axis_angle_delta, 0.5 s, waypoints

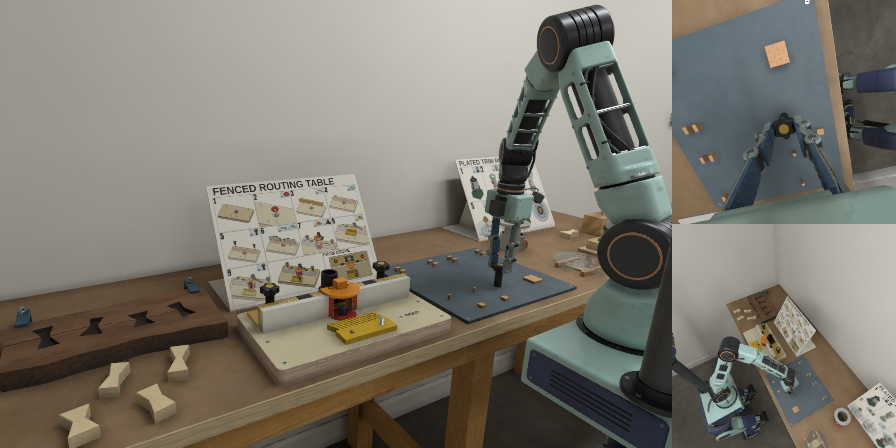R 418 -164 69, 1 0 -100, -100 2 -1, 33. Base. Camera -291 760 474, 82 -50 -28, -51 -86 2

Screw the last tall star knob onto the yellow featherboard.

position: -0.6 3.6 7.5; rotation: -0.01 0.03 1.00 9.0; gripper: 0.0
base: 0.0 0.0 0.0
